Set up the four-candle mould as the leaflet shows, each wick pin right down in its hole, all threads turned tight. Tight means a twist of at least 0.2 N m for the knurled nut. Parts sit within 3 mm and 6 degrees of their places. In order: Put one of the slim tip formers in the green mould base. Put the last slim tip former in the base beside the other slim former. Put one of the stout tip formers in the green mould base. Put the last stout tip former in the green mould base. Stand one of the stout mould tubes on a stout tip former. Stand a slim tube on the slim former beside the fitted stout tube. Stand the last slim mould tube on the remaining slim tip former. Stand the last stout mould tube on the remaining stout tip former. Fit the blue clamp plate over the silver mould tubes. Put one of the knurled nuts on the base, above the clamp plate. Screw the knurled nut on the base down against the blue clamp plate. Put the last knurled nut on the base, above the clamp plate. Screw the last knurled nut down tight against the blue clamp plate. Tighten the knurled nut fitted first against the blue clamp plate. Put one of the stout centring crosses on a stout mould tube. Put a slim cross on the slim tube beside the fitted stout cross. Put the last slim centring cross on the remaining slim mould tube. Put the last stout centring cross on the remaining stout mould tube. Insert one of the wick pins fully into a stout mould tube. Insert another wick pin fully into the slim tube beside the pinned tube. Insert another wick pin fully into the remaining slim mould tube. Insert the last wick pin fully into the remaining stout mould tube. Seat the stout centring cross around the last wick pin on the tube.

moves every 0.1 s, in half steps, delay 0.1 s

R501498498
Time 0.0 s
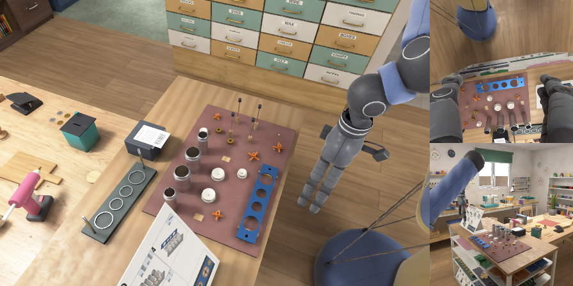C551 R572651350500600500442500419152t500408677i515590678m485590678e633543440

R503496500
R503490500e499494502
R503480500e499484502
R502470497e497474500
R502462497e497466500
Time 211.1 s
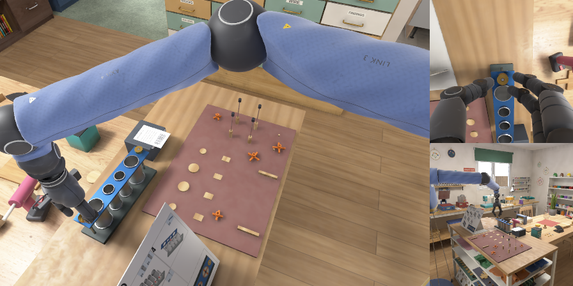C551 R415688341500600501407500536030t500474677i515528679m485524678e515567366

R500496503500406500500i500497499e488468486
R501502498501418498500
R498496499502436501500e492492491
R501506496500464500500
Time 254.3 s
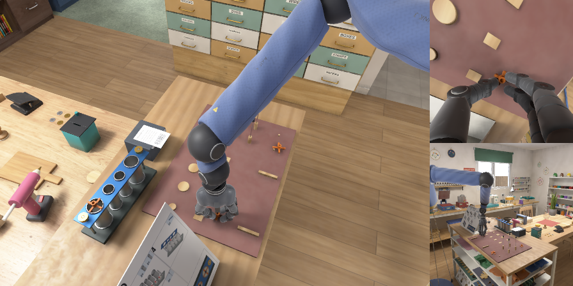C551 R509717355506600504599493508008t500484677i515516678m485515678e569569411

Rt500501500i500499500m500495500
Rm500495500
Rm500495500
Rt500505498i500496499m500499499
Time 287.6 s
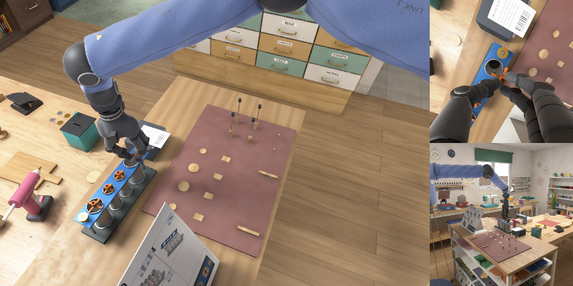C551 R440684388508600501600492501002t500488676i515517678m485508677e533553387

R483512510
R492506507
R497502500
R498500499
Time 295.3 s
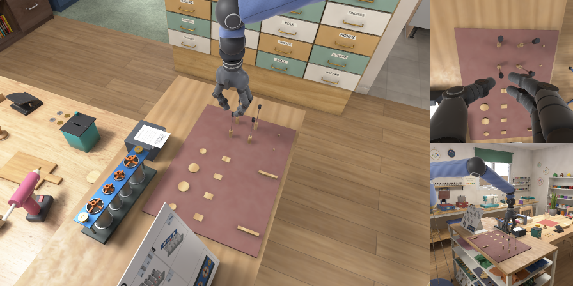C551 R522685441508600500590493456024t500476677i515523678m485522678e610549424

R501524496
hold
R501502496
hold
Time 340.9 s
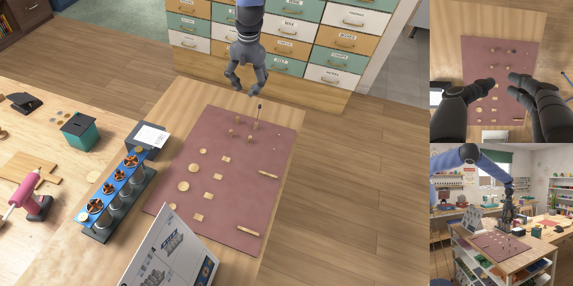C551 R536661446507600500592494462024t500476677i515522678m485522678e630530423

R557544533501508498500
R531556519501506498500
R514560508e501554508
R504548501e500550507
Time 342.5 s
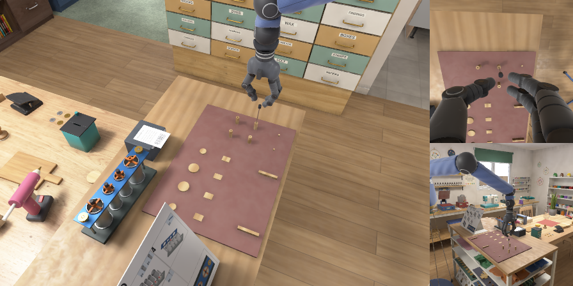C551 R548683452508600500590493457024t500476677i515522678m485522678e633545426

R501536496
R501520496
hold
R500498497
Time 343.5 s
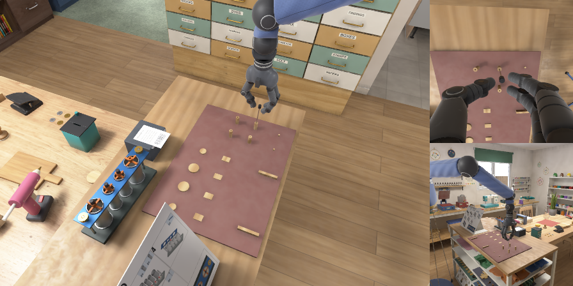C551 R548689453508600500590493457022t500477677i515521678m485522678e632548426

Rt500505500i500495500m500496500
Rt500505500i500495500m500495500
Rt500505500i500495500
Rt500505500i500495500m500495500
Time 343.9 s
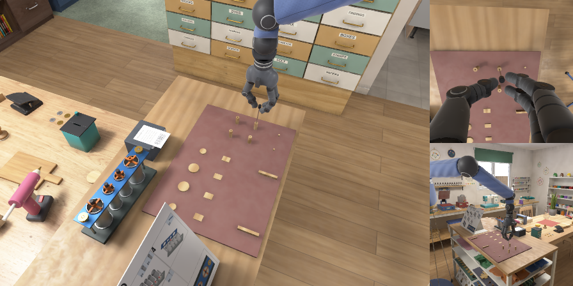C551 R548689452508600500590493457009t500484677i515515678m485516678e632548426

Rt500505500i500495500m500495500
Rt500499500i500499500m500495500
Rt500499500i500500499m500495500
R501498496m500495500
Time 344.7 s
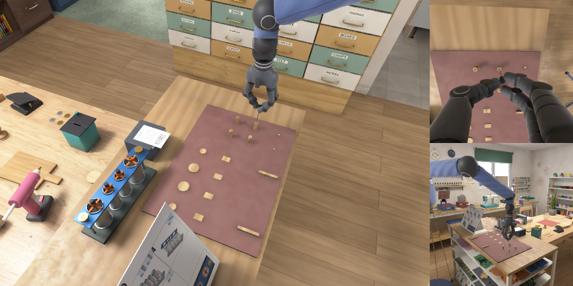C551 R548690452508600500590493457001t500487676i515513678m485509677e632548426

Rt500502499i500496499
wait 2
R500476497
R500454497
R500440497e510474497
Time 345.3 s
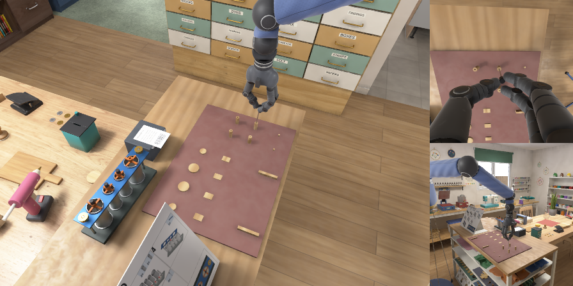C551 R548687453507600500590493457002t500486676i515513678m485509677e633546426

R501436496t500504499e507472498
R498424493m500499500e508470496
R493416492i500495498e505466496
R478412483498496499500t500504498e491464496
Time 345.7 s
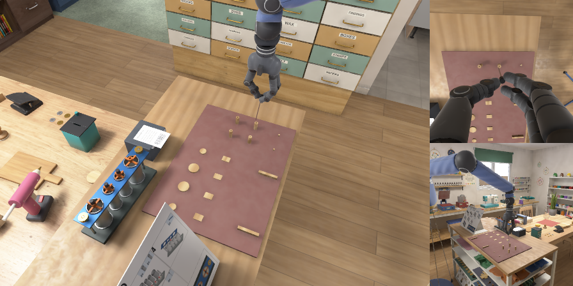C551 R547673452507600501590494457001t500487677i515513679m485509677e636539425

R455408473498492499500t500505498i500494498m500499500e471460495
R431420458498488499500e445464496
R410428447498486499500i500493498m500498500
R399446438500484497500
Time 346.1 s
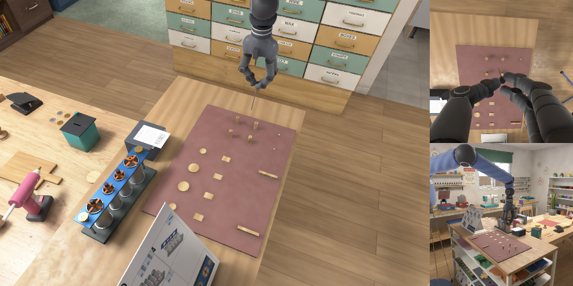C551 R537655446507600500593494463000t500488676i515513679m485508677e627530423

R393460436501482498500
R391468435500482500500e398482486
R391474435500482500500e396484482
R391474435500482500500e393488479
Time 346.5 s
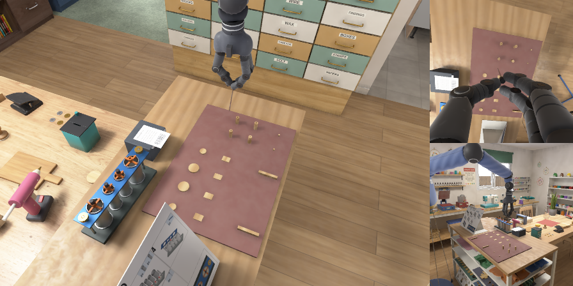C551 R514648433508600502596493475000t500488676i515513679m485506677e606525420

R391472432500482500500e394490475
R389474434499480502500e395490470
R388476433499480502500
R389474434500482500500
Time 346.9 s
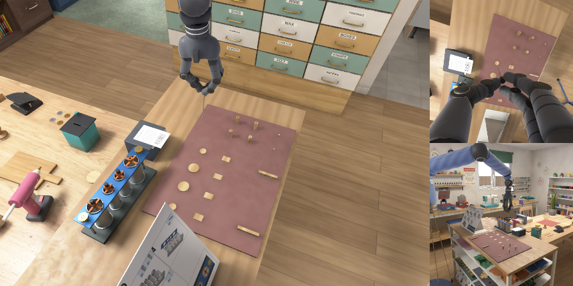C551 R490643420508600502599493489000t500488676i515513679m485506677e584522413

R392476434500482500500
R389474434502482501500
R389474434502482501500e393494442
R394476435502484501500e395494436
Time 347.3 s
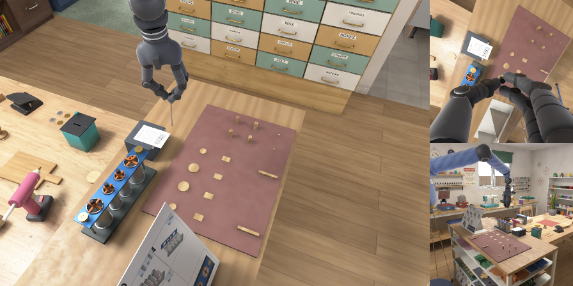C551 R467638406508600503600492502000t500488676i515513679m485506677e562520402

R394480435502484501500e396498432
R403494439499486502500e401492425
R417512450499488502500e412500431
R441530465502492501500
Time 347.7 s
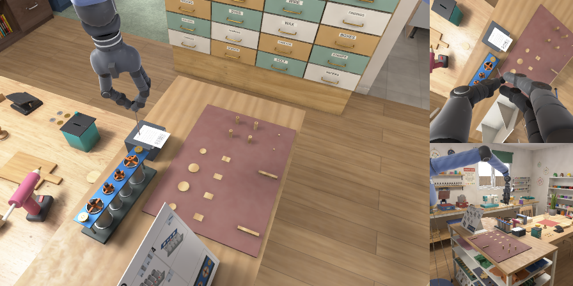C551 R445636394508600503599492513000t500488676i515513679m485506677e542517387

R462542477
R486540489500498503500
R498526496
R502514497
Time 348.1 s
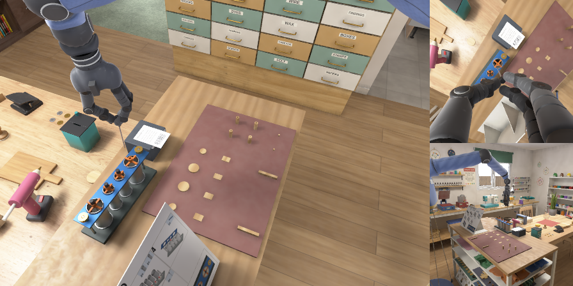C551 R438644390507600504598492516000t500488676i515513679m485506677e537523385

hold
R499498494
hold
hold
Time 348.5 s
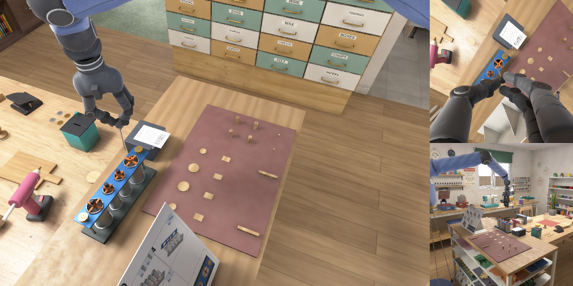C551 R438646390506600504598493516000t500488676i515513679m485506677e537523385

hold
hold
hold
R500512497502500497500
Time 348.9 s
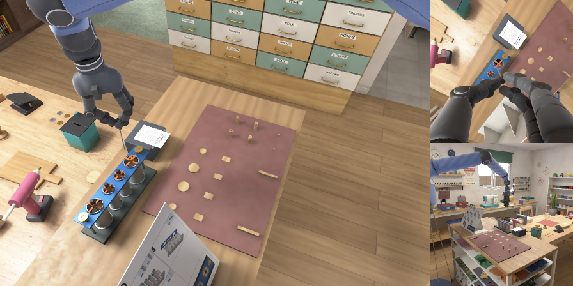C551 R438646390506600504598493516000t500488676i515513679m485506677e537523385

R497528498503500492500
R497538498504500491500
R494536498506500492500
R498528499
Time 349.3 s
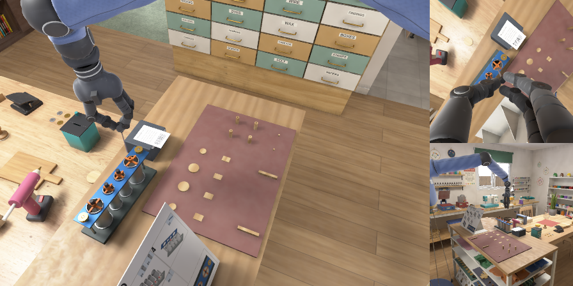C551 R437652390511599506598488516000t500488676i515513679m485506677e530528380

R501516498
R503506500
R502502497
hold
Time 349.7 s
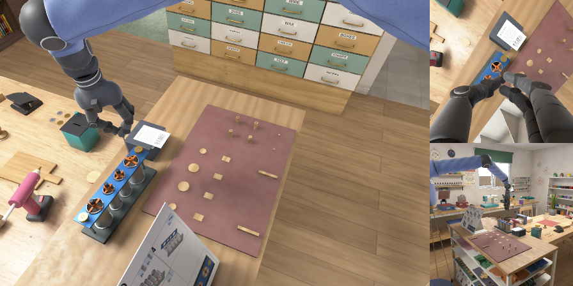C551 R437656391513599507598487516000t500488676i515513679m485506677e529530379

hold
hold
hold
R499506494
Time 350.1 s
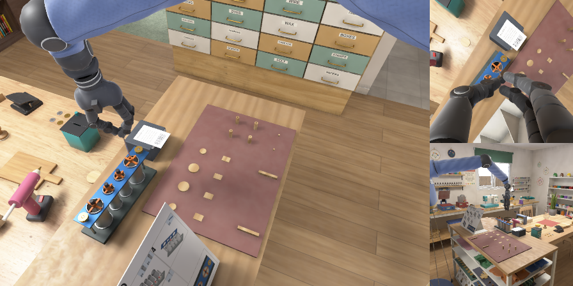C551 R437656390512599507598487516000t500488676i515513679m485506677e529530379

R498514493
R498520493t500504499i500492497
R500522497
R500534497
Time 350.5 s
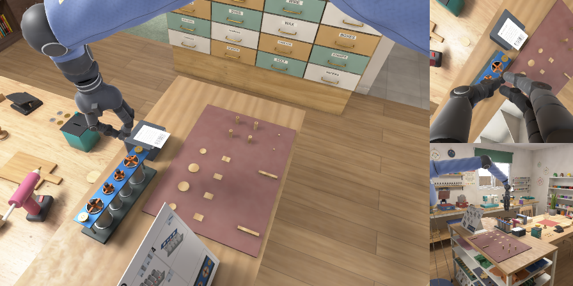C551 R437660390513599507598486516000t500487677i515513679m485506677e528533379

R501548496
R502566497
R502576497
R501576496
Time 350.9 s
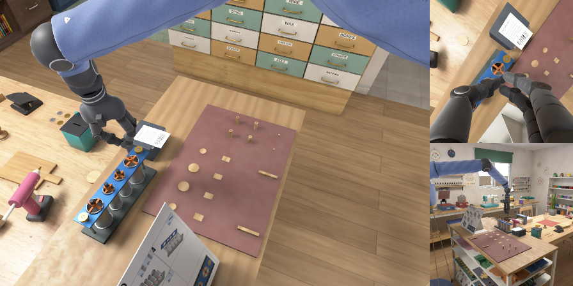C551 R437672390513599507598486516000t500487677i515513679m485506677e526543379

R501568496
R501548498
R502530497
R502518497
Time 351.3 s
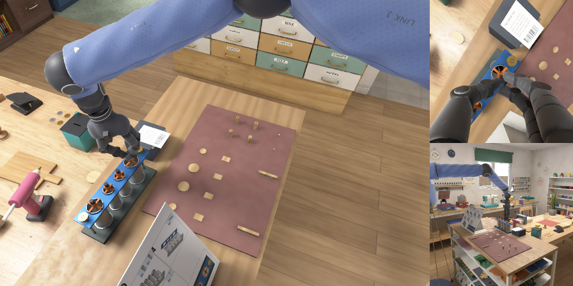C551 R437686390513599507598486516000t500487677i515513679m485506677e524551378

R502512497
R500508497
R500502497
hold
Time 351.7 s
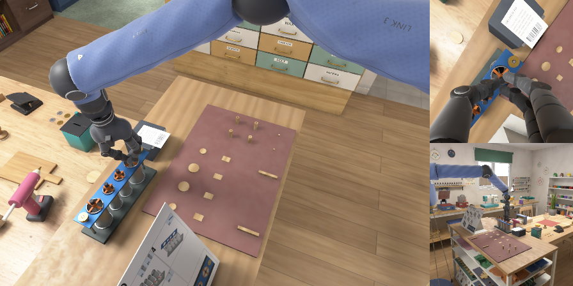C551 R437688390513599507598486516000t500487677i515513679m485506677e524552377

hold
hold
Rt500502499i500496499
Rt500501500i500499500
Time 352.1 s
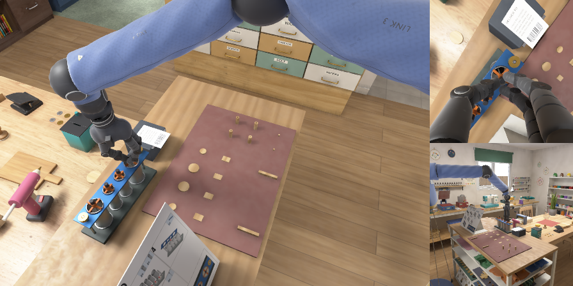C551 R437688390512599507598487516000t500487677i515513679m485506677e524552377

Rt500498500i500501500m500502500
Rt500497500i500503500m500503500
R501498496t500496499i500504499m500505500
Rt500493500i500507499m500510501
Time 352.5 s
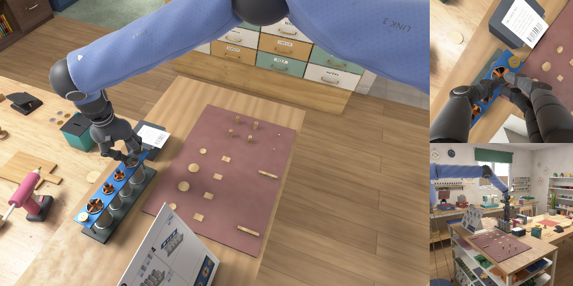C551 R437688390512599507598487516004t500485677i515515679m485508677e524552377

Rt500493500m500511501
hold
Rt500498500i500501500
Rm500502501
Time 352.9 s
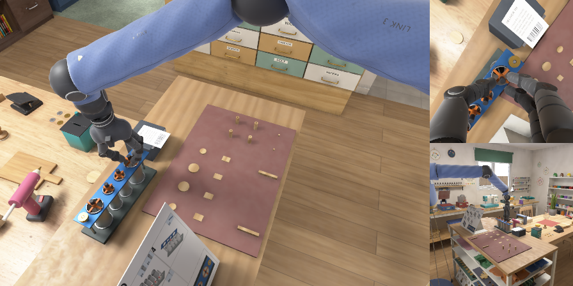C551 R437688390512599507598487516020t500478677i515521678m485519678e524552377

hold
Rm500501500
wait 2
R501500498499512502500t500498500i500502500m500503500
R504502498499522504500
R504504498498528506500i500502500
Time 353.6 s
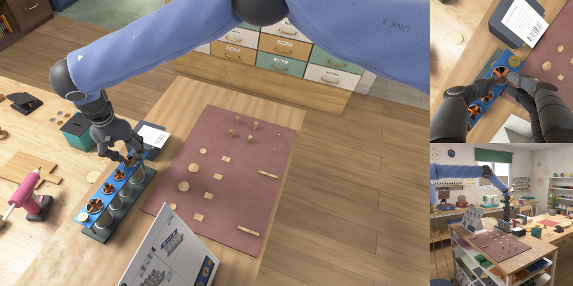C551 R437689390512599506599487510023t500476677i515522678m485522678e526554379

R502504497498528506500
R501502498498528506500
R501502498501526506500
R501504496499518504500
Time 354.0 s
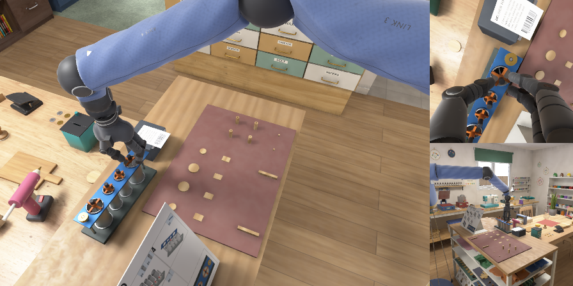C551 R437690390508600503599492488025t500475677i515523678m485523678e529556383

R502508494
R502506497500502500500
hold
hold
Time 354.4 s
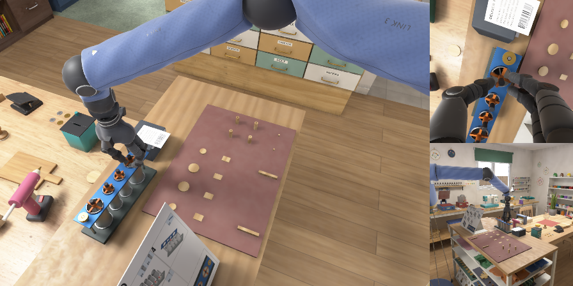C551 R437692390508600502598493484025t500475677i515523678m485523678e530558383

hold
Rt500506500i500494500m500495500
hold
Rt500506500i500494500m500495500
Rt500506500i500494500m500495500
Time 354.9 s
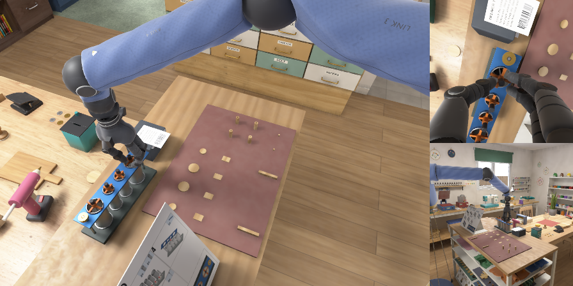C551 R437692390508600502598493484016t500481677i515519678m485519678e530558384

Rt500506500i500494500m500495500
Rt500506500i500494500m500495500
Rt500500499i500499500m500495500
Ri500499499m500495500
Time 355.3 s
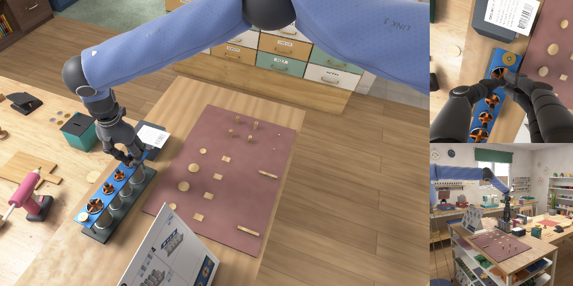C551 R437692390508600502598493484006t500485678i515515679m485514678e530558384

Rt500500499m500495500
Rt500502500i500497499m500499500
Rt500505499i500495499m500499499
Rt500506498i500494498m500498498
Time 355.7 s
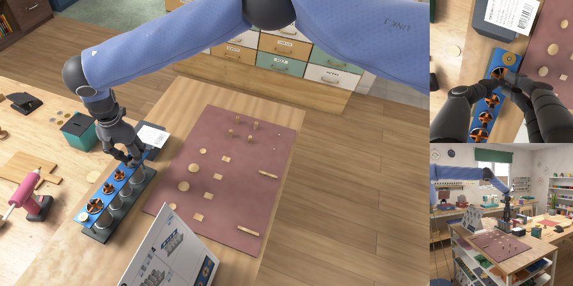C551 R437692390508600502598493484005t500484677i515514679m485510678e530558383

Rt500506498i500494498
hold
Ri500494498
hold
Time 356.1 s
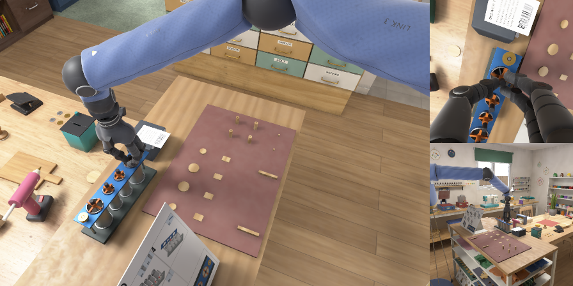C551 R437692390508600502598493484002t500486677i515514679m485508676e530558383

hold
R501498496500492500500
R502498497500482500500
R504498495502476501500e492492491
R504498495502478501500
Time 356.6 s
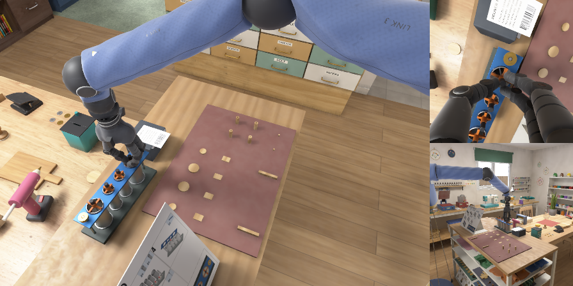C551 R437692390507600503599493492002t500486677i515514679m485508676e530556383

R502496497500486500500
Rt500504498
Rt500503499i500495499m500501501
hold
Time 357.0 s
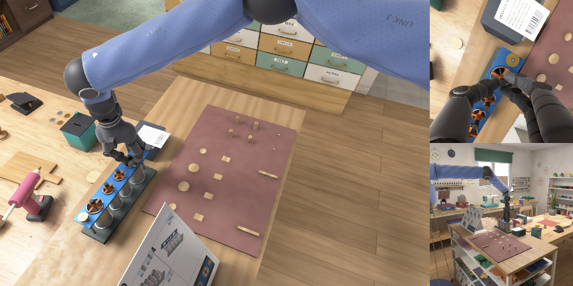C551 R437692390507600503600493501002t500486677i515514679m485508676e530555383

Ri500495498
hold
hold
R502498497500494500500
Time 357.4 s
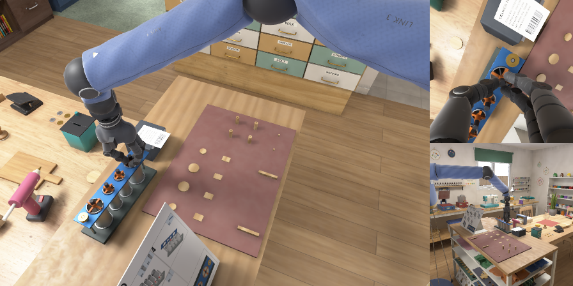C551 R437692390507600503600493501003t500486677i515514679m485509677e530555383

R502498497500488500500
R502498497500484500500
R502498497500484500500
hold
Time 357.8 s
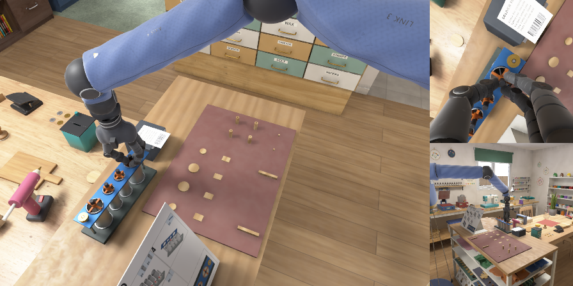C551 R438692390507600504599493511003t500486677i515514679m485509677e530554383

hold
hold
Rt500502499i500498499
Rt500501500i500499500
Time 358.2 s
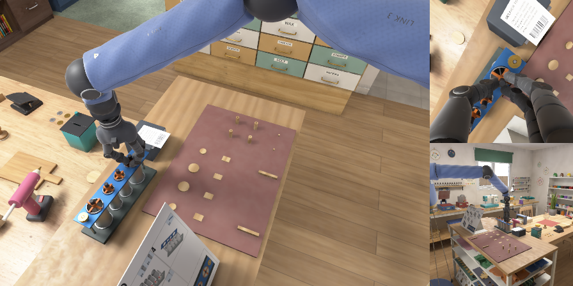C551 R438692390506600504599493512003t500485677i515514679m485509677e530554383

Rt500498500i500502500m500502500
Rt500497500i500503500m500503500
Rt500496500i500504500m500505500
Rt500492500i500507500m500510501
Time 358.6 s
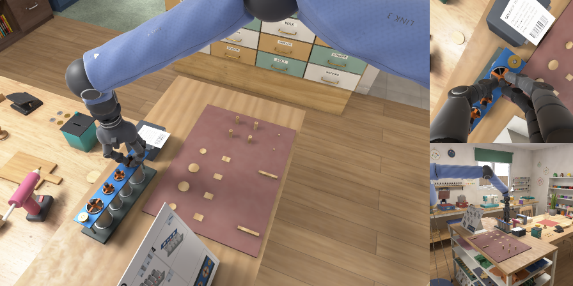C551 R438692390506600504599493512009t500483677i515517679m485512677e530554383

Rt500491500m500510501
Rt500491500i500504499
Rt500494500
Rt500500499
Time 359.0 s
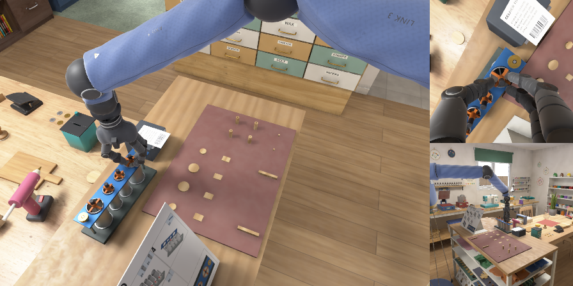C551 R438692390506600504599493512026t500473677i515522678m485521678e530554383

R501496496t500503500m500501500
hold
hold
hold
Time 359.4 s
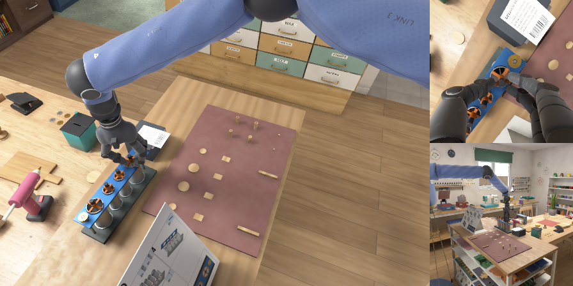C551 R438692390506600504599493512023t500476677i515522678m485522678e530554383

hold
R500478497t500492500i500508500m500509500
R500456497t500487500i500513500m500514500
R500428497
R502408494
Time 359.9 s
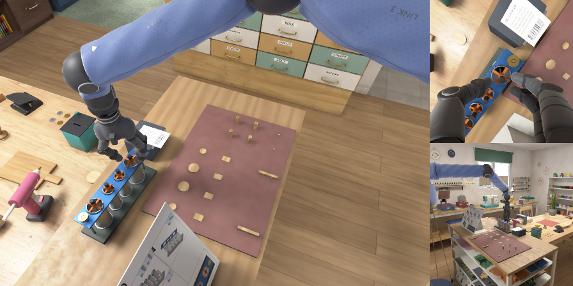C551 R438684390506600504599493512045t500465677i515533678m485533678e531548385

R497386490499508502500
R494378485498516503500t500499500
R488378479498520503500
R485388474498522503500
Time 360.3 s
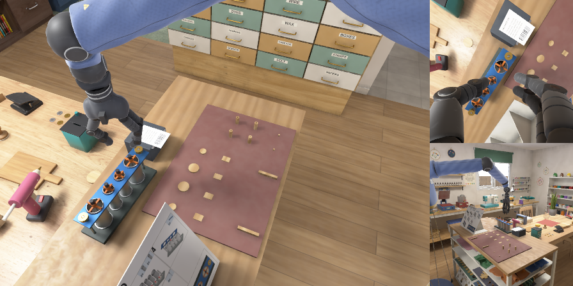C551 R436659388504600503600496503050t500463677i515535678m485536678e536534387

R481416468498518503500
R477442468496514502500e484478481
R476462462497512500500
R475474461499510502500
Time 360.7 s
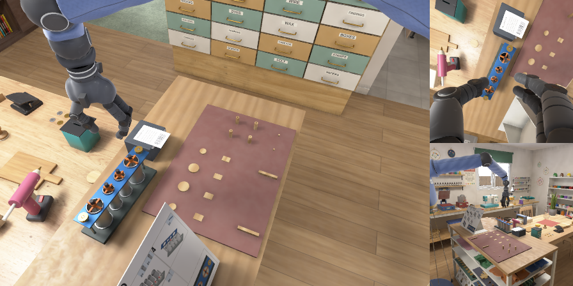C551 R431646381502600501600498491050t500463677i515535678m485536678e535527384

R478494463499508502500
R482510471499508502500
R490522480
R497526490502502501500
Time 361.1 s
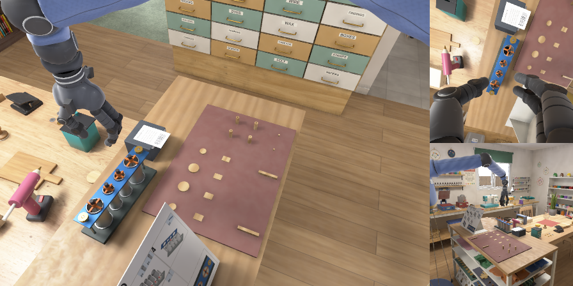C551 R428647376501600500599499486050t500463677i515535678m485536678e532529382

R501518496502502501500
R501506496
R501498496
R501498496
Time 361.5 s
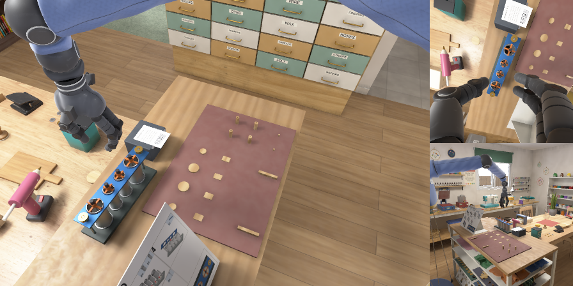C551 R427650376500600500599500485050t500463677i515535678m485536678e532531382

hold
hold
hold
hold
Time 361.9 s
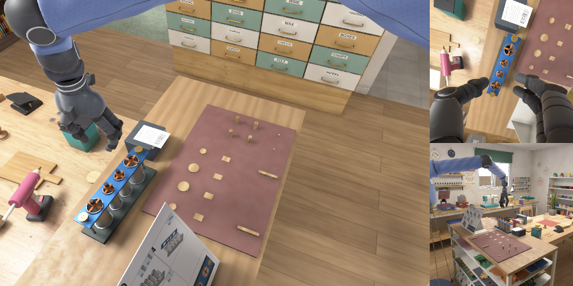C551 R427650376500600500599500485050t500463677i515535678m485536678e532531382

hold
hold
hold
hold
